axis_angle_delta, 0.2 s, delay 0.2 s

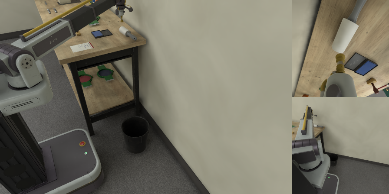R 776 442 994, 0 0 -100, -72 -69 0, 40. Camera 199 -1009 1579, 36 66 -66, 88 -48 0

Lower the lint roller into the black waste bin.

position: 0.2 0.0 -0.4; rotation: 0.27 -0.96 0.07 0.1
